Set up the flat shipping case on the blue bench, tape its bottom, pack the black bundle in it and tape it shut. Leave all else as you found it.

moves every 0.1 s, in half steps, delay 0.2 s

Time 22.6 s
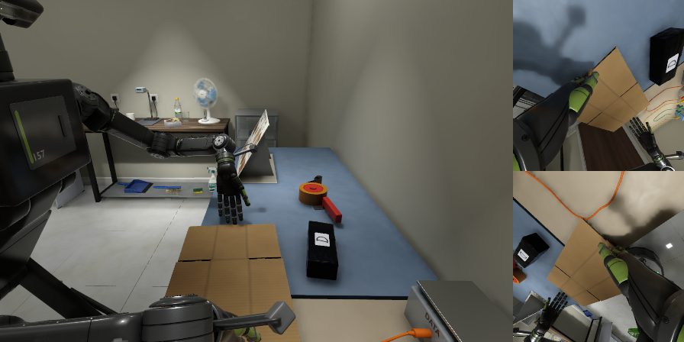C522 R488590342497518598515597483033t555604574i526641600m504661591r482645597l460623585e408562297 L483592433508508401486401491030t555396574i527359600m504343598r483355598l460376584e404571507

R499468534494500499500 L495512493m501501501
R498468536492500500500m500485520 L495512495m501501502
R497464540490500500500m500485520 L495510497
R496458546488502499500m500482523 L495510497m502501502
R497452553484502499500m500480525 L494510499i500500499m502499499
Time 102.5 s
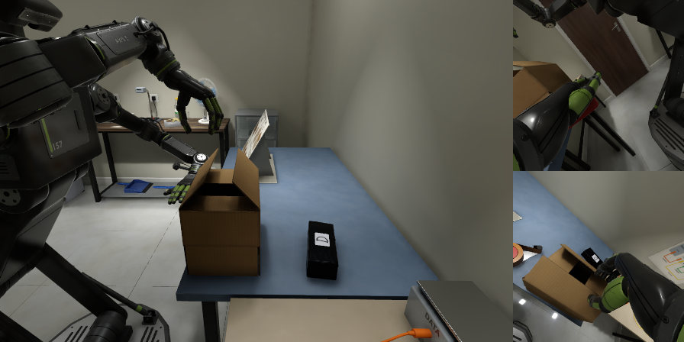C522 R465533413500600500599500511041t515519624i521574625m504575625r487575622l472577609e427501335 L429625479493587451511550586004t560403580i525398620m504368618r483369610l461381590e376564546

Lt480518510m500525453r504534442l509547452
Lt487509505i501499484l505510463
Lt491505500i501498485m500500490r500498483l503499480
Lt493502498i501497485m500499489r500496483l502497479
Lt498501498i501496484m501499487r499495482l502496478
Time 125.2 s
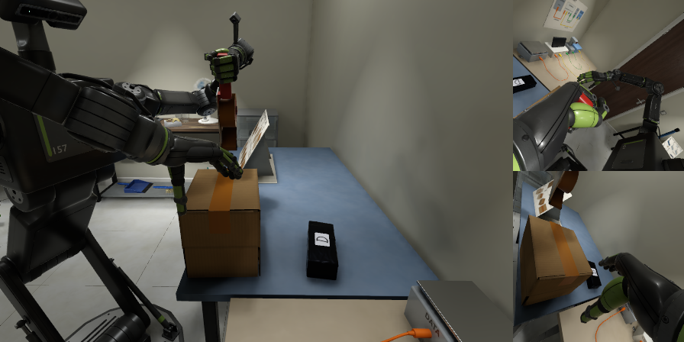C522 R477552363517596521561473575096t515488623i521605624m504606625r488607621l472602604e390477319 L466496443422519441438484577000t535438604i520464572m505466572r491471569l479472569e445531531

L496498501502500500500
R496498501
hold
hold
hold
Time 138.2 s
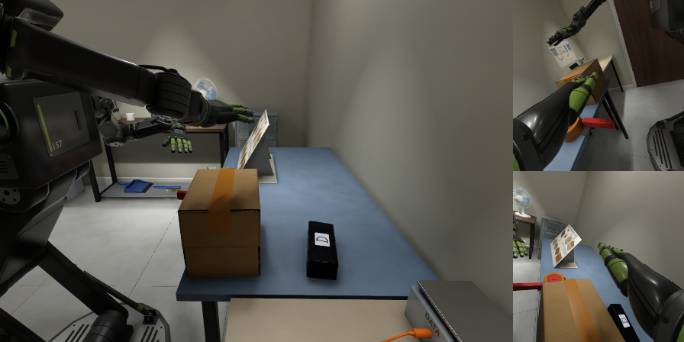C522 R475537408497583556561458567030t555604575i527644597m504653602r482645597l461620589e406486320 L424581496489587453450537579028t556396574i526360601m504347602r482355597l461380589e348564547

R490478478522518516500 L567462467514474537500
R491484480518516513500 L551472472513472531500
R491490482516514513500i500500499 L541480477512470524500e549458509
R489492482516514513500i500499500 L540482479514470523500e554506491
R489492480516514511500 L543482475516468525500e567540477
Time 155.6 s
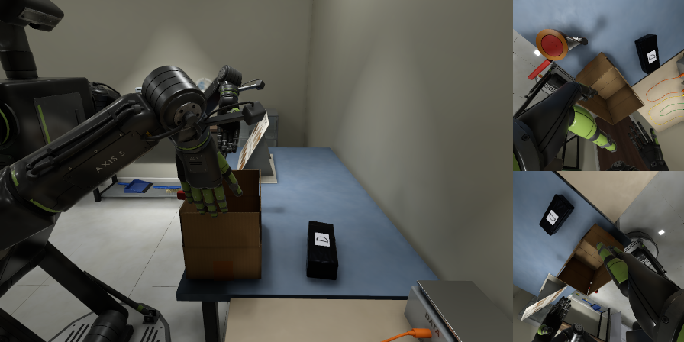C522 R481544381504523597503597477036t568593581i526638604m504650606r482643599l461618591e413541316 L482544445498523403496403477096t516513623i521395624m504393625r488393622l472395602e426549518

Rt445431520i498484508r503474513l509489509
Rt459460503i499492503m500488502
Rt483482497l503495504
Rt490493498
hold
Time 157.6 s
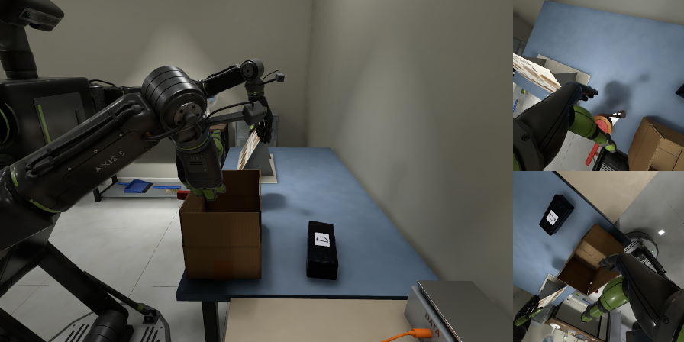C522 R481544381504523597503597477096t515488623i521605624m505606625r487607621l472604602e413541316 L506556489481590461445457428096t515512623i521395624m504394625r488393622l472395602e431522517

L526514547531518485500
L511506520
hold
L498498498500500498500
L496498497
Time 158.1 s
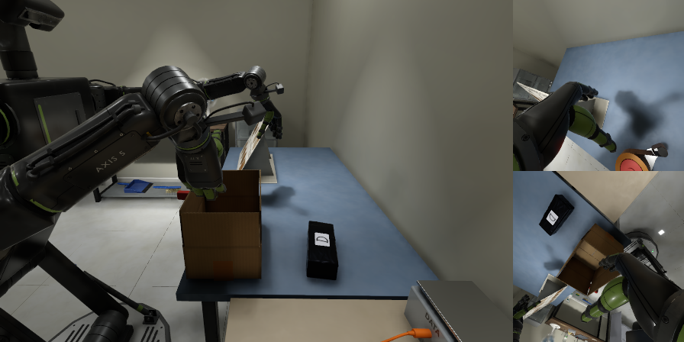C522 R481544381504523597503597477096t515488623i521605624m505606625r487607621l472604602e413541316 L513560503487598488431482430096t515512623i521395624m504394625r488393622l472395602e431523518

B500501497
B500505490
B500511480
B501517471
B501523461
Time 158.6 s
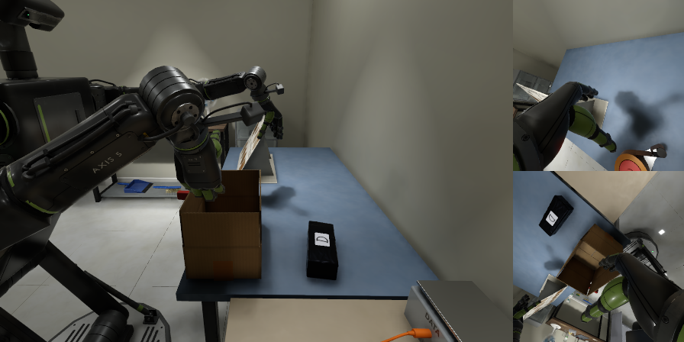C522 R480544379506523597502597477096t515488623i521605624m505606625r487607621l472604602e409541317 L515560500487599488430483431096t515512623i521395624m504394625r488393622l472395602e433523518

B501527452
B502531445
L498498500 B503535439
B503538432
B503541426
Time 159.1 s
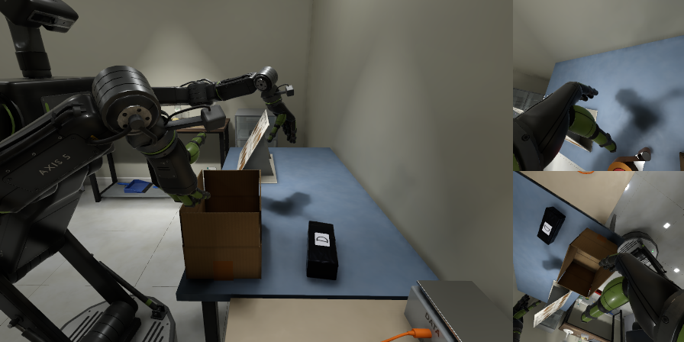C522 R472544372522523595498597477096t515488623i521605624m505606625r487607621l472604602e390541322 L527560485486598490419483444096t515512623i521395624m504394625r488393622l472395602e451523516

B504543423
B504544421
B504545420
B504545420
B504544422
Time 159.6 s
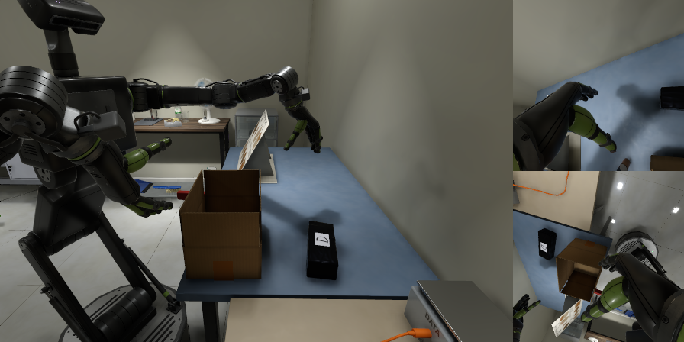C522 R456544362548523585492597479096t515488623i521605624m505606625r487607621l472604602e363541338 L541560454483598495406483470096t515512623i521395624m504394625r488393622l472395602e478523505

B503542424
B503540428
B503537433
B502534439
B502530447
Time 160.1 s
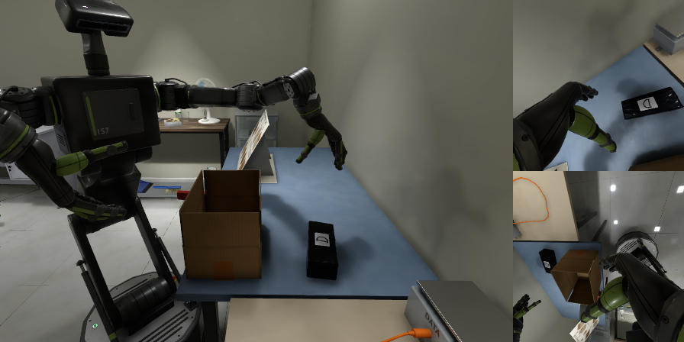C522 R438544357571523567486597482096t515488623i521605624m505606625r487607621l472604602e342541360 L546560421483598500402483498096t515512623i521395624m504394625r488393622l472395602e499523488

B502526454
B501522462
B500516471
B500510481
B500505490
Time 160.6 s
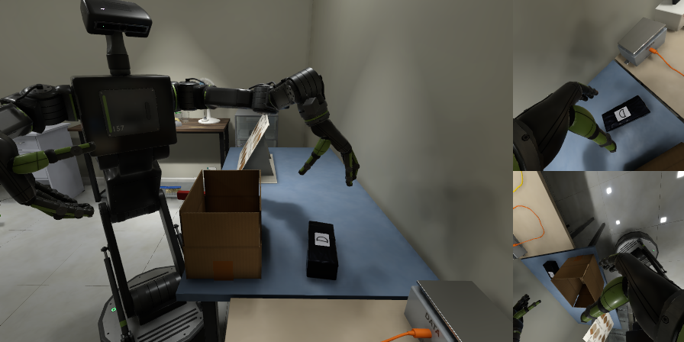C522 R427544356581523553483597485096t515488623i521605624m505606625r487607621l472604602e333541375 L544561400483598503403482516096t515512623i521395624m504394625r488393622l472395602e509523476

hold
hold
hold
hold
hold
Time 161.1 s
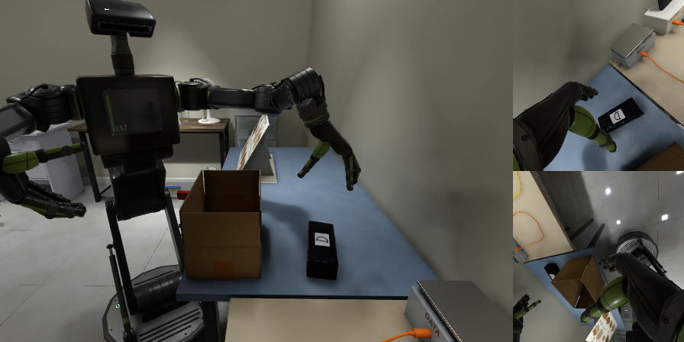C522 R424544356583523551482597485096t515488623i521605624m505606625r487607621l472604602e332541377 L543560397483598503403483518096t515512623i521395624m504394625r488393622l472395602e510523475

L504536507
L507572510
L509588511
L509586511
L509584511
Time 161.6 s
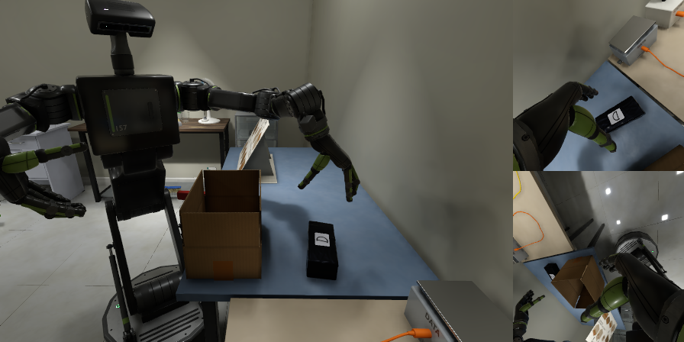C522 R424544356583523551482597485096t515488623i521605624m505606625r487607621l472604602e332541377 L544573398483598504403483518096t515512623i521395624m504394625r488393622l472395602e510530477

L506578511
L503548508
hold
hold
hold
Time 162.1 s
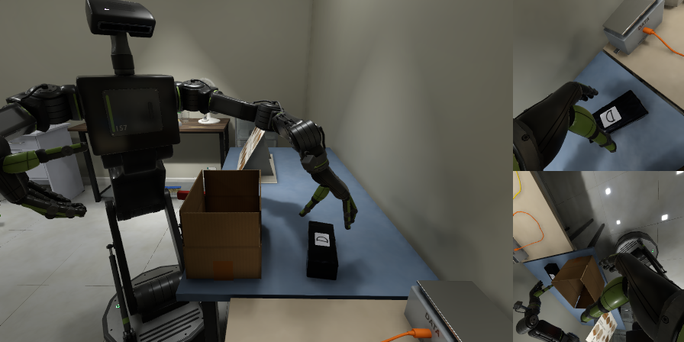C522 R424544356583523551482597485096t515488623i521605624m505606625r487607621l472604602e332541377 L546589400483598504403483518096t515512623i521395624m504394625r488393622l472395602e510537479

L499498501
L499504501
L497534500e496506493
L499564499e490522490
L500574500e486534489
L499568501e486532489
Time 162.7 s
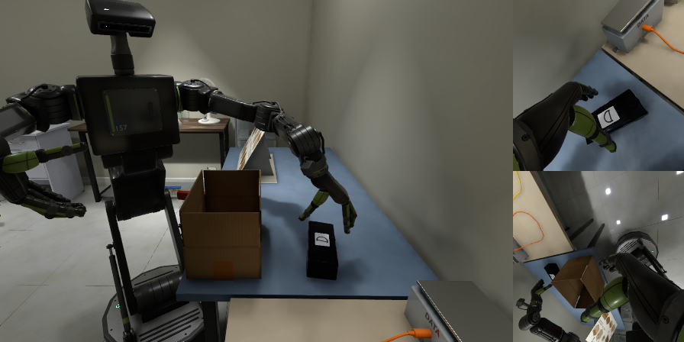C522 R424544356583523551482597485096t515488623i521605624m505606625r487607621l472604602e332541377 L546597400483598504403483518096t515512623i521395624m504394625r488393622l472395602e510539478

L499558501e487524490
L497550503
L499528501
hold
L499498501
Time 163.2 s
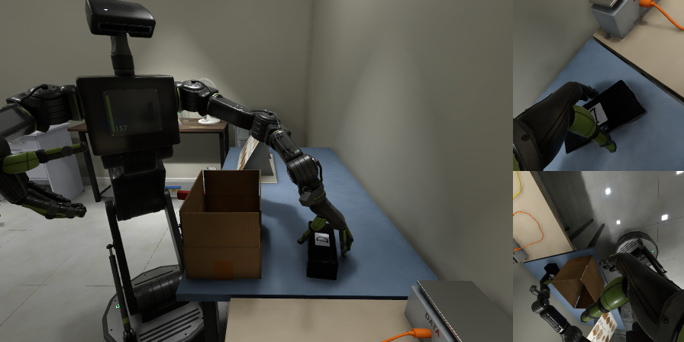C522 R424544356583523551482597485096t515488623i521605624m505606625r487607621l472604602e332541377 L546612400483598504403483518096t515512623i521395624m504394625r488393622l472395602e507546476

hold
Lt500491502i500505501m500505500r500505500l500504502
hold
Li500507501m500504500r500504500
Lt500501500i500505500m500505500r500504500
Li500504500r500505500
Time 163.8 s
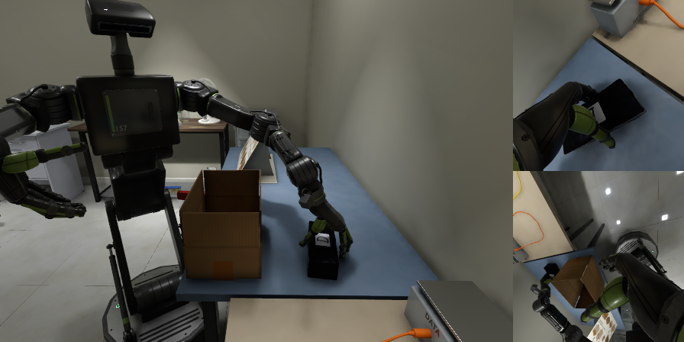C522 R424544356583523551482597485096t515488623i521605624m505606625r487607621l472604602e332541377 L546612400483599504403483518091t515506624i521401626m504398625r488398622l472399604e507546476

Li500504500m500505500
Li500504500m500505500r500505500l500497498
Li500504500m500505500r500505500
Li500504500m500505500r500505500
Li500499500m500505500r500505500l500499500
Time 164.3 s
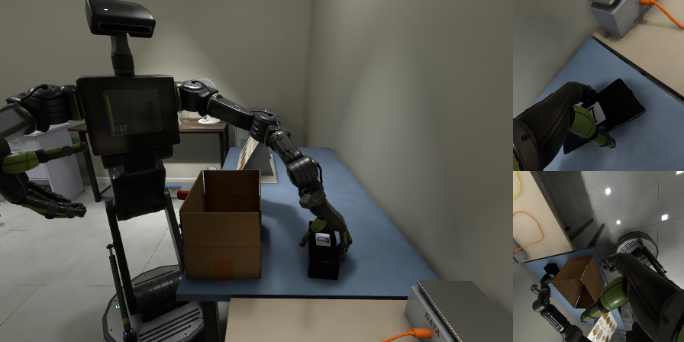C522 R424544356583523551482597485096t515488623i521605624m505606625r487607621l472604602e332541377 L546612400483599504403483518086t515508624i521408626m504406625r488406622l472397602e507546476

Lm500505500r500505500
Lt500499501i500499500m499500500r500505500
Lt500488502i500506500m500502499
Lt500473502i500514500m500505499r500503500
Lt501460499i500520499m500509499r500505500l500501501
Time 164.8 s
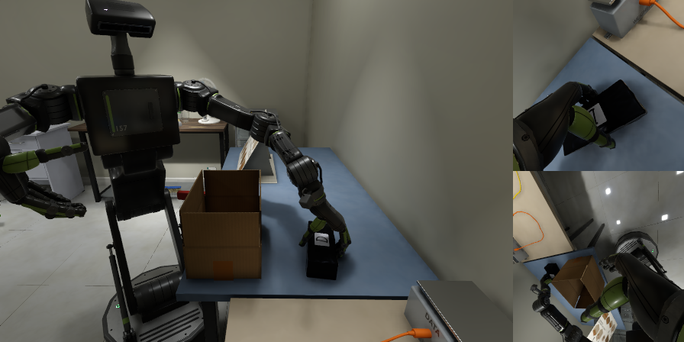C522 R424544356583523551482597485096t515488623i521605624m505606625r487607621l472604602e332541377 L546612400483599504403483518081t515505625i521409626m504410625r488412622l472396602e507546476

Lt501460498i500520499m500511499r500506500l500502501
Lt501461496i500523498m500513498r500507500
hold
hold
Lt500463496
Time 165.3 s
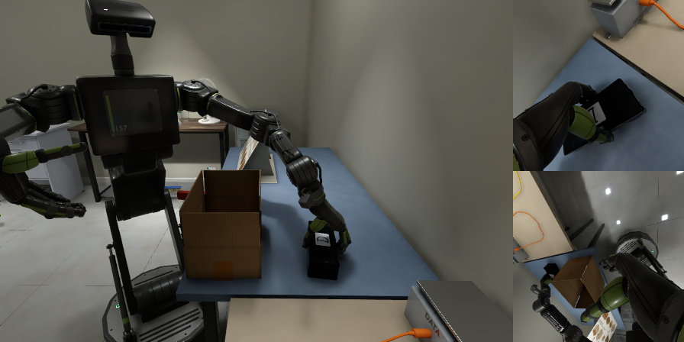C522 R424544356583523551482597485096t515488623i521605624m505606625r487607621l472604602e332541377 L546612400484599504403483518072t516498625i521411625m504411625r487411622l472398603e507546476

hold
L497492503
L499464504
L499430501
L494406500499502501500
L487396499500506500500
L482388499500510500500
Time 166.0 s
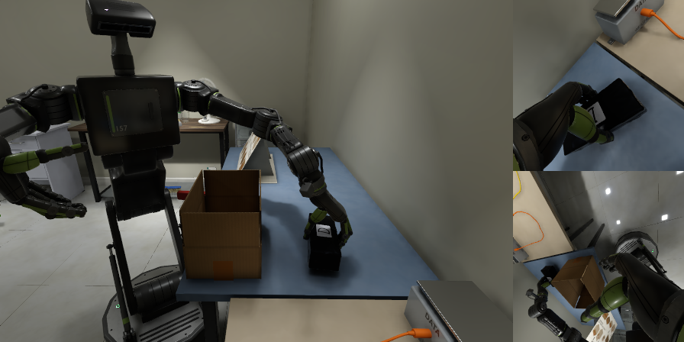C522 R424544356583523551482597485096t515488623i521605624m505606625r487607621l472604602e332541377 L546600400483598503403483519072t516498625i521411625m504411625r487411622l472398603e509541478

L477382498500512500500t498463497m501513499e510446501
L476382496500512500500
L473380494501512501500
L457392490501514501500
L439402486500516500500
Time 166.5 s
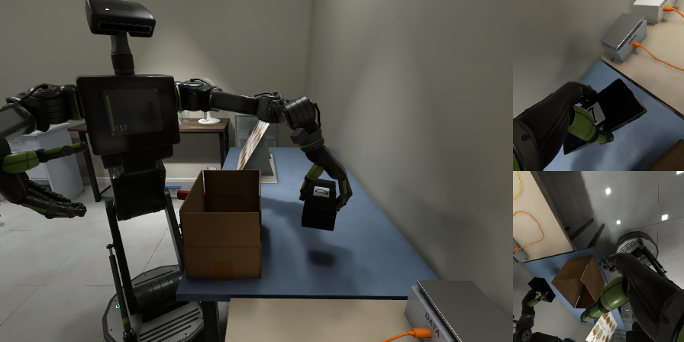C522 R424544357583523551482597485096t515488623i521605624m505606625r487607621l472604602e332541377 L540569398483599505406483529072t515498625i521411626m504411625r487411622l472398603e512528479

L423412482500518500500
L415420479500520500500
L405440475501520499500e481470465
L396458473501518499500e478474462
L392470471501518501500e474486458
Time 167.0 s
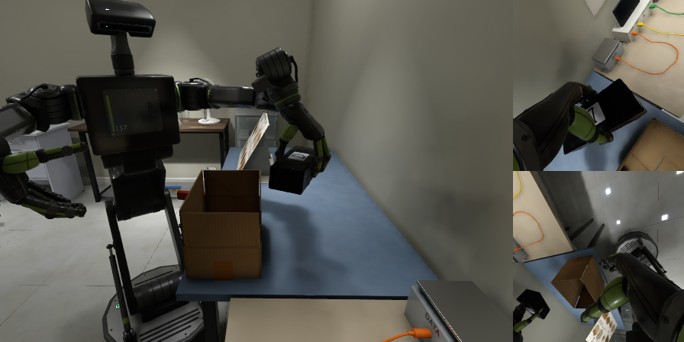C522 R424544356583523551482597485096t515488623i521605624m505606625r487607621l472604602e332541377 L519548392485599507412483544072t515498625i521411625m504411625r487411622l472398603e509519474

L390474470501518501500e471488458
L389490471500518500500t501463496r501507499e466494451
L386498471500518500500e464500451
L389508471500520500500e462504453
L389506471500520500500e456500450
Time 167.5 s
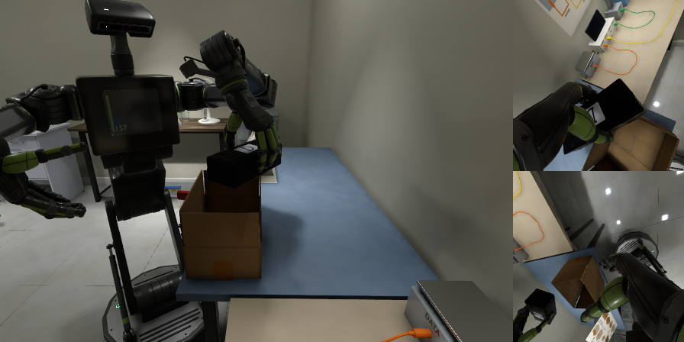C522 R424544356583523551482597485096t515488623i521605624m505606625r487607621l472604602e332541377 L489544384486599511421483558072t515498625i521411625m504411625r488411622l472398603e501517462

L389510471501522501500e454500453
L389506471499524501500e452482457
L392490471499532501500e450474460
L403474477500536500500e448480461
L440478487500524500500e466490475
